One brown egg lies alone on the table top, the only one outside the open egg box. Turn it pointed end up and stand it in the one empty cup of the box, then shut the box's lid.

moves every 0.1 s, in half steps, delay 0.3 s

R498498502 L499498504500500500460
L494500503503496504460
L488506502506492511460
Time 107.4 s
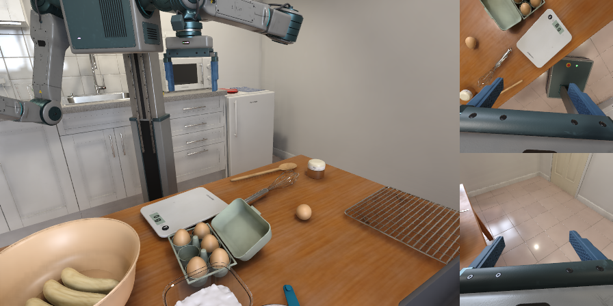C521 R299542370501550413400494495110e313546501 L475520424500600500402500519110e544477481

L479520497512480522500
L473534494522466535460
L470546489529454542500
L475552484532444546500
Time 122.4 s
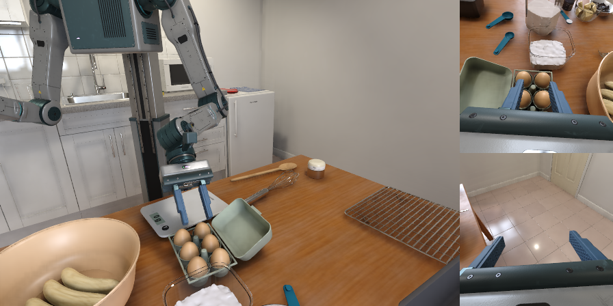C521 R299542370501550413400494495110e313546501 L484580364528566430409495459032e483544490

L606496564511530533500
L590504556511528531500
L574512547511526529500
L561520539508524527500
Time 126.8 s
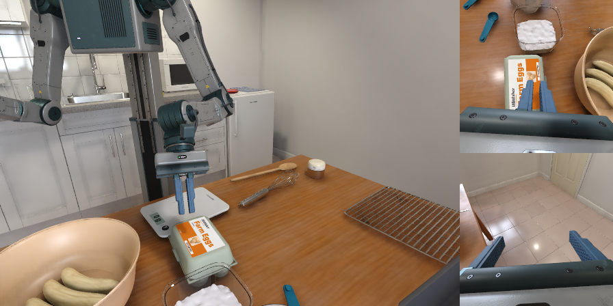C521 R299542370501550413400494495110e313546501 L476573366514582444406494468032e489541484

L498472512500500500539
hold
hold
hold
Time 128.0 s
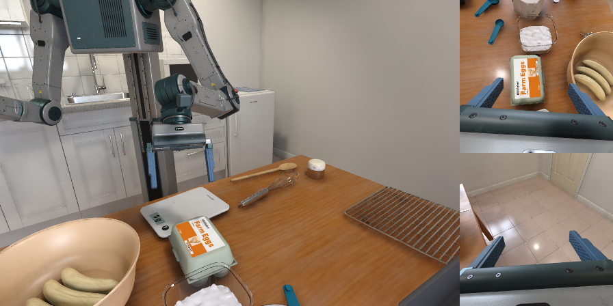C521 R299542370501550413400494495110e313546501 L475563371513582444405494468110e493539486

done
